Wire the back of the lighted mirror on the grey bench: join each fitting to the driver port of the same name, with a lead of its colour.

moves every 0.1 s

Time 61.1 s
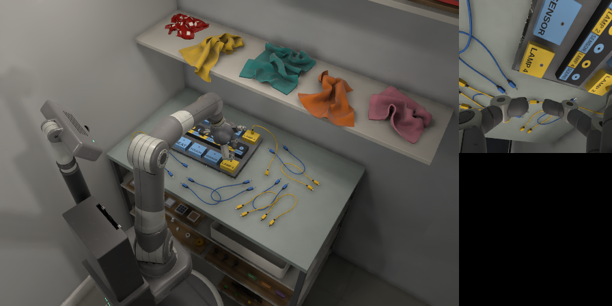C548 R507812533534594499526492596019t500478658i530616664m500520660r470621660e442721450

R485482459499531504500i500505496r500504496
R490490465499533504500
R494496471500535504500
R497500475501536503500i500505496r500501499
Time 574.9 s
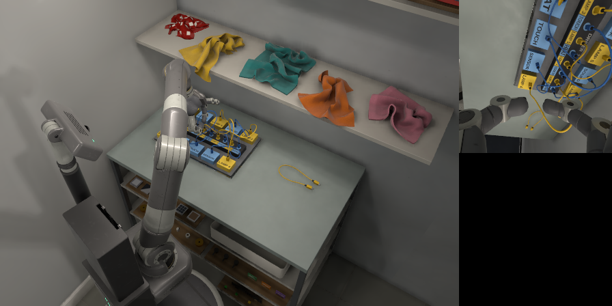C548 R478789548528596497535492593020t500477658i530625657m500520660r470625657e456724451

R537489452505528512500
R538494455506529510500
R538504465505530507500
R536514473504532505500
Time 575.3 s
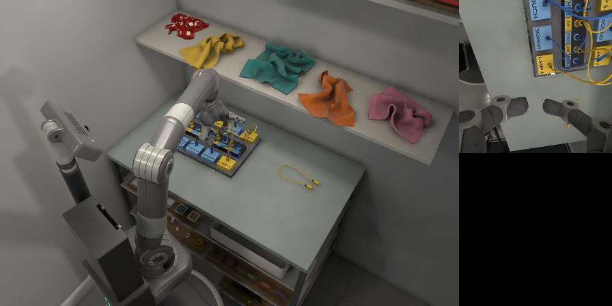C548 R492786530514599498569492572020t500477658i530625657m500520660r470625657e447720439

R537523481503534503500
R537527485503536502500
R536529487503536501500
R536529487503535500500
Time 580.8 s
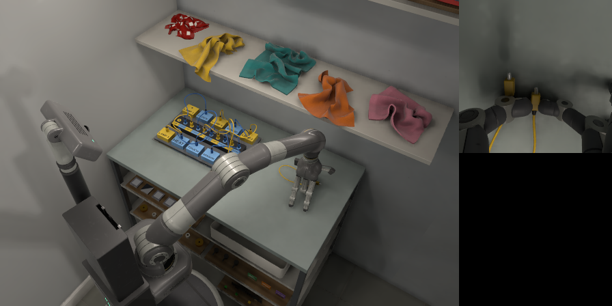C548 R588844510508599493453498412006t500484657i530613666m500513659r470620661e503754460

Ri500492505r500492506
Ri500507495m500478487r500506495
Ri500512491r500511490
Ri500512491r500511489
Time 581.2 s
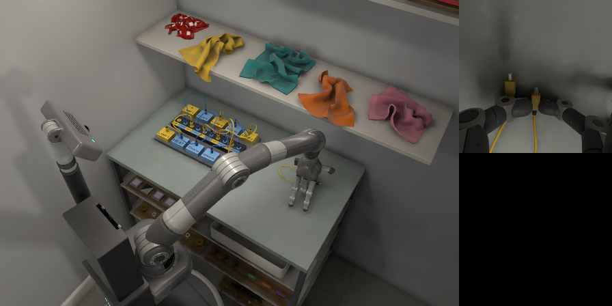C548 R589845510509599493453498412006t500484657i530619662m500513660r470627655e503754460

Ri500512490r500506494
Ri500505495r500499500
Ri500501499
Ri500501499
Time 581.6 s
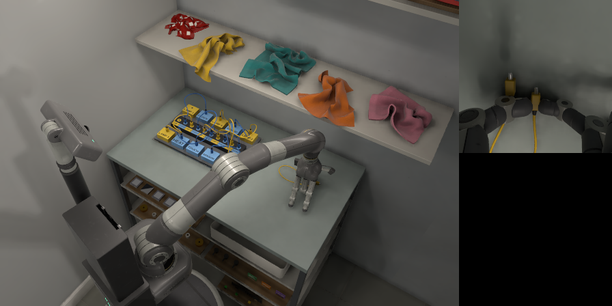C548 R589845510509599494453499412006t500484657i530623658m500513659r470624658e503754460

hold
hold
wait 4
R499498500
R496494500
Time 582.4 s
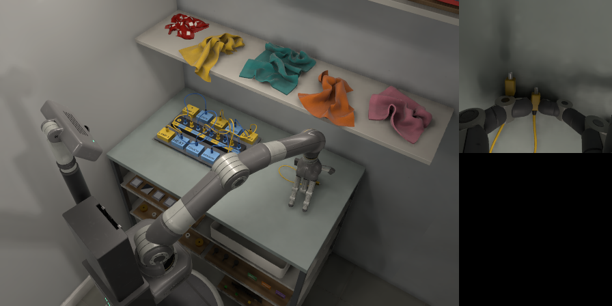C548 R588844510509599494453499412006t500484657i530625657m500513660r470623659e503754460

R490488500
R481484500501500501500
R468483501501501502500
R457484501501502503500
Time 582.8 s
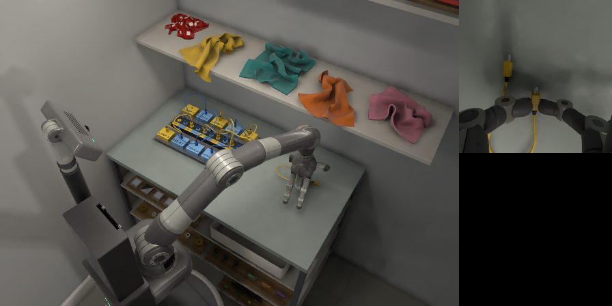C548 R582839511508600495452499412006t500484657i530625657m500513660r470622659e497747457

R448485501501501504500
R444486501501501504500e470473484
R442487503502502505500
R442488505502503505500
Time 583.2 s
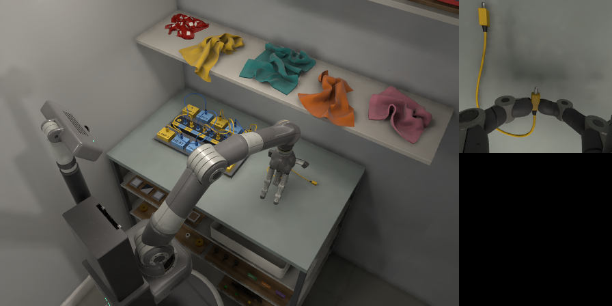C548 R556832512502600498450499413006t500484657i530625657m500513660r470622659e483734451

R443491510502504505500
R444493515502505506500
R445496520503505506500
R446497523503506505500
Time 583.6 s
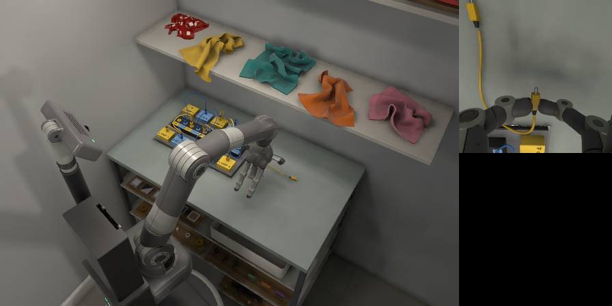C548 R531829519496600502444499417006t500484657i530625657m500513660r470622659e470727449

R449499523503506504500
R455503521503505504500
R466508516503504503500
R477511511502503502500
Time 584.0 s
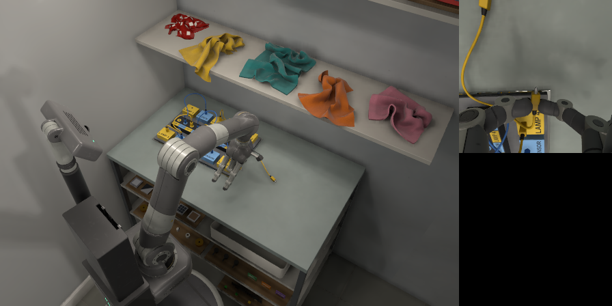C548 R511830528492599507437500422006t500484657i530625657m500513660r470622659e463725449

R487511507
R495509503
R498505501
hold
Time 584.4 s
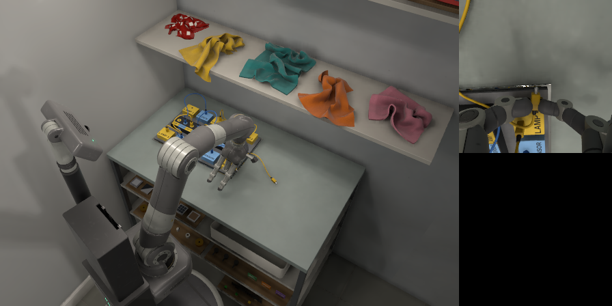C548 R508834530491599508436500423006t500484657i530625657m500513660r470622659e463725450

hold
hold
R499503500
R498507499
R498507499
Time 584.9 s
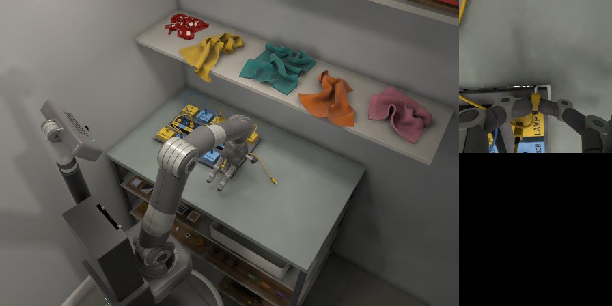C548 R507836530491599508436500423006t500484657i530625657m500513660r470622659e464725450

R499505500
R499506500
R499507500
hold
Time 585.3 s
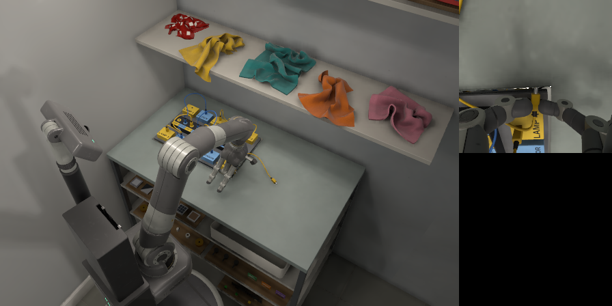C548 R507837530491599508436501423006t500484657i530625657m500513659r470622659e464725450

hold
hold
hold
hold
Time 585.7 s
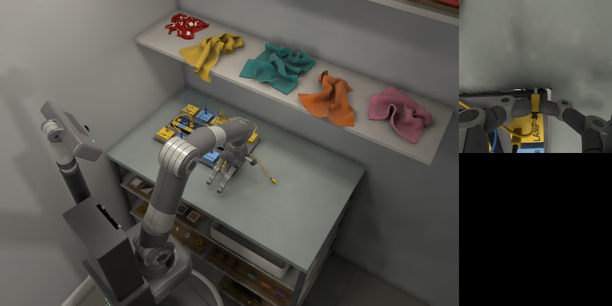C548 R507838530491599508436500423006t500484657i530625657m500513659r470622659e464726450

hold
hold
hold
hold
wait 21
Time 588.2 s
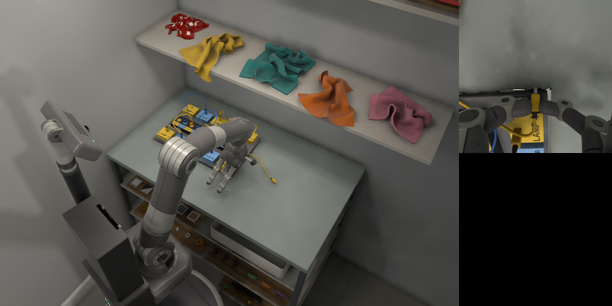C548 R507838530491599508436500423006t500484657i530625657m500513659r470622659e464726450

R499502501
R499503501
hold
hold
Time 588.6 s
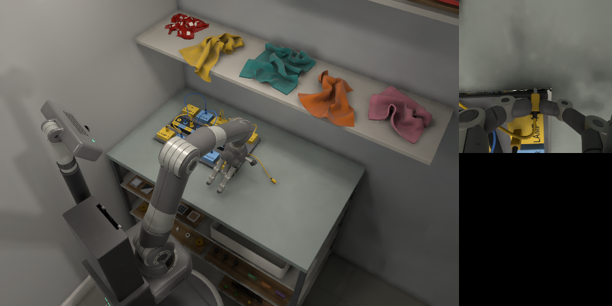C548 R507838530491599508436500423006t500484657i530625657m500513659r470622659e464726451

hold
hold
hold
R501496499
R503491497499499501500e503500497
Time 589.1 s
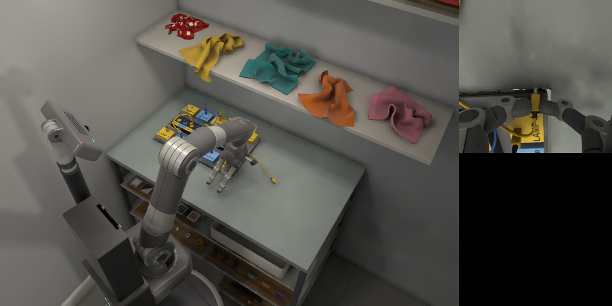C548 R507837530490599508437500423006t500484657i530625657m500513659r470622659e464726450

R505483493498495501500
R507475487498490502500
R505467479498479501500
R504463473498469501500
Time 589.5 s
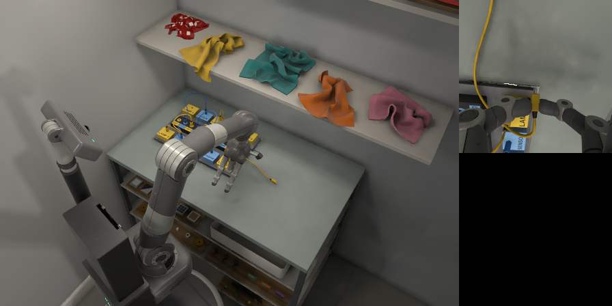C548 R509825522488599502457497410006t500484657i530625657m500513659r470622659e462724447

R502462470498465501500
R502463470498463501500
R499463471498462500500
R496464473498461501500
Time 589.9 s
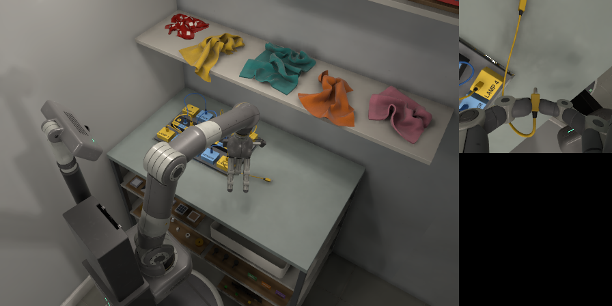C548 R509809509489599493513495401006t500484657i530625657m500513659r470622659e455721441

R489465479497460502500
R479468488496458504500
R469470497495457505500
R463472503495458505500
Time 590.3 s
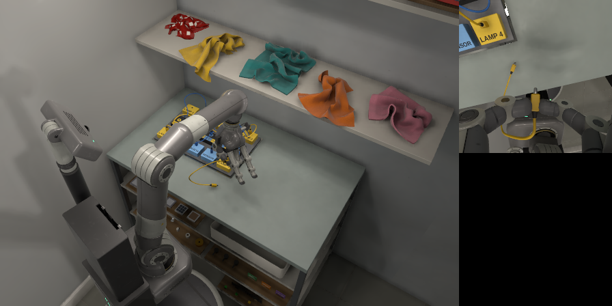C548 R498795505492598482569493428006t500484657i530625657m500513659r470622659e447720438

R460473506494458505500
R459473506492458504500
R458475509492458503500
R456476514494458502500
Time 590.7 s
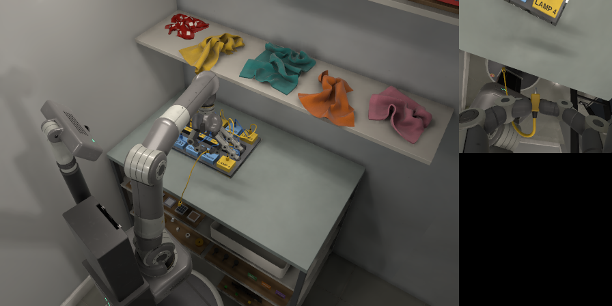C548 R480783509503595470599492486006t500484657i530625657m500513659r470622659e442719438

R455478520496458501500
R453481526498458500500
R452483530500458501500
R451483532501458501500
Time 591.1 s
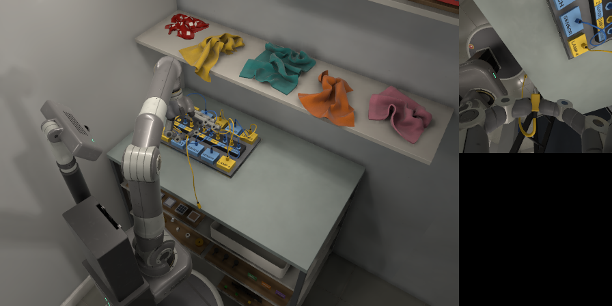C548 R460774521521595476587493549006t500484657i530625657m500513659r470622659e438719439

R452484533501458501500
R451484533501458502500
R451484532501460502500e507503516
R449484529501461501500e508504520
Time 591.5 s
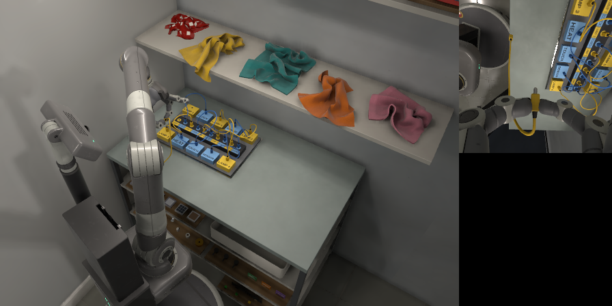C548 R438767536530595494540493591006t500484657i530625657m500513659r470622659e440720445

R448485525500463500500
R445485521500466499500
R444486519501468498500
R444488517501469498500
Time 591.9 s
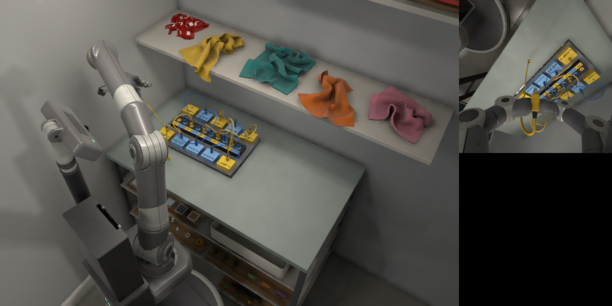C548 R417761545531595508495493600006t500484657i530625657m500513659r470622659e441723456

R452495518501473498500
R466507521501479498500
R485522524502486497500
R503537527502494497500e511507516
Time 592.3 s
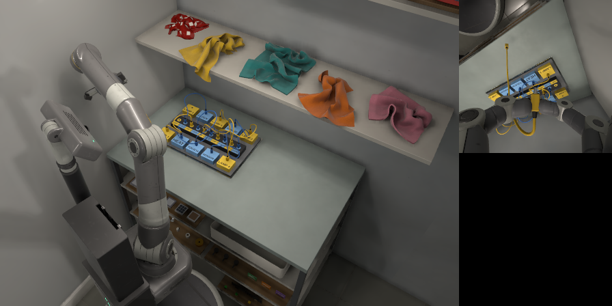C548 R402766556532593520461494592006t500484657i530625657m500513659r470622659e438726466

R514546529502499497500e515509518
R519551530502501497500e515510518
R519551529502501497500e514512520
R520549530502501498500e513514522
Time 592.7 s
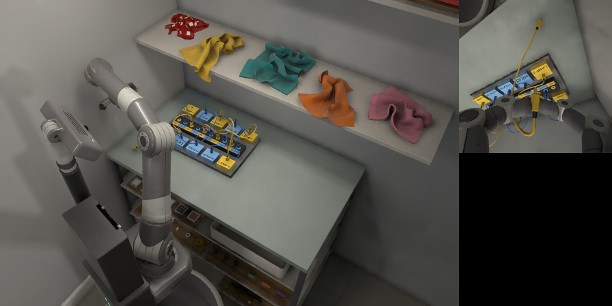C548 R409788569537591521461494592006t500484657i530625657m500513659r470622659e444731475

R521546532502502498500e511516524
R523541534502502497500e509518525
R524537536502502497500e507519525
R525533537502502498500e506521525
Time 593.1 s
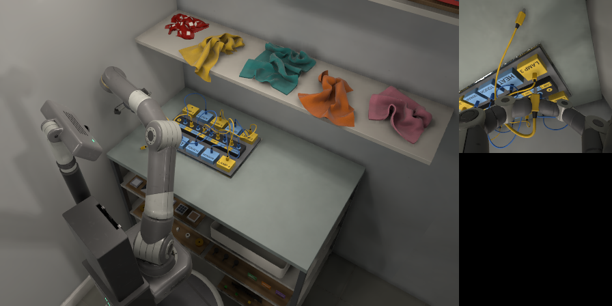C548 R419805584541589522463494593006t500484657i530625657m500513659r470622659e447739487

R525531537502502497500e505522525
R526530537503501496500e503522524
R526528534503501495500
R526524530504500494500
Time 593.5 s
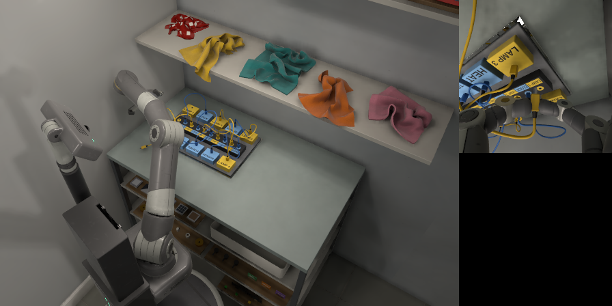C548 R430818600547585524464494593006t500484657i530625657m500513659r470622659e448749497

R526521526505499491500
R526517523505499489500
R524513518506498488500
R523509511506497486500
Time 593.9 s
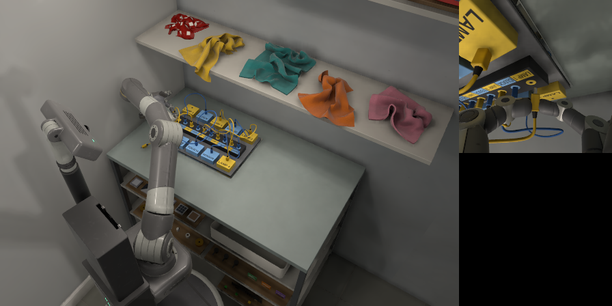C548 R440825609560574531460494592006t500484657i530625657m500513659r470622659e446755502

R519505506505497487500e500501501
R512503503504498491500e501501500
R508502500503499494500
hold
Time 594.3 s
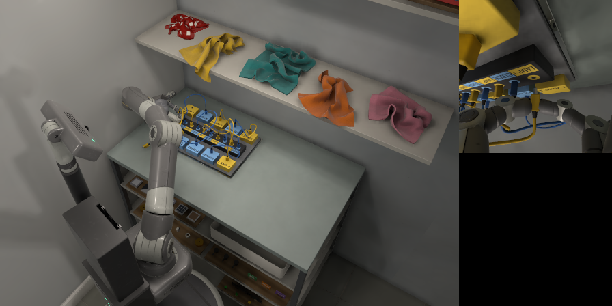C548 R445826610568564536457495590006t500484657i530625657m500513659r470622659e446755502

hold
hold
hold
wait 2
R500503499
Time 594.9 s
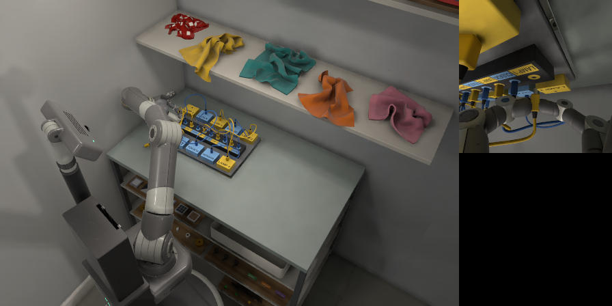C548 R445826610568564536457495590006t500484657i530625657m500513659r470622659e446755502

R499507498499500499500
R499509498499500498500
R499508499
R500505499
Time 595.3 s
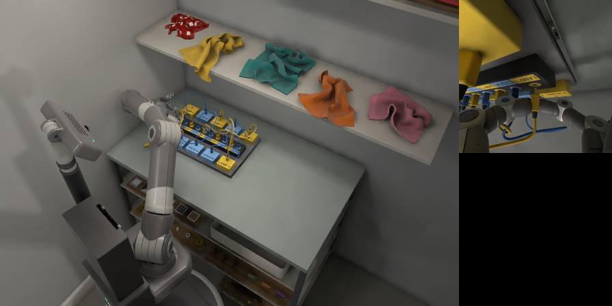C548 R445829609569563536457496590006t500484657i530625657m500513659r470622659e445756503

hold
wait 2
R501500500
R501501500
R501502500
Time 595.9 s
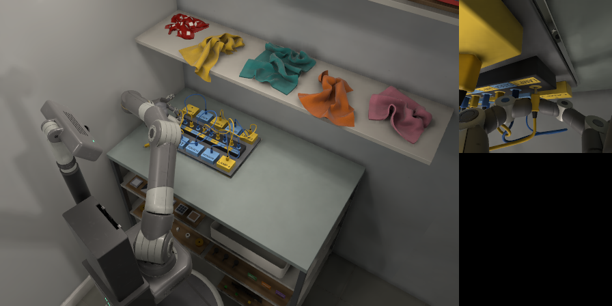C548 R445830609569563535457496590006t500484657i530625657m500513659r470622659e445756503

R500502500
R499503500
hold
R499503499499500501500
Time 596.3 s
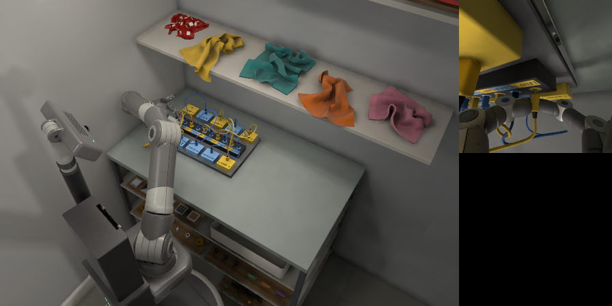C548 R445830609569563535457496590006t500484657i530625657m500513659r470622659e445756504

hold
R499503500
hold
hold
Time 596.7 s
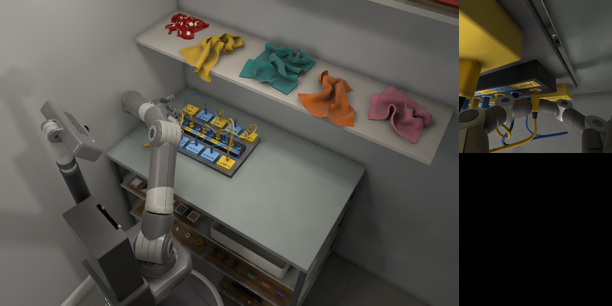C548 R445831609568564535457497590006t500484657i530625657m500513659r470622659e445756504

R500501500t500496501i500500499m500499499r500502498
R500500500m500506501
Rt500495501i500501499m500507500
R500499500500500502500t500497501i500503498m500506500
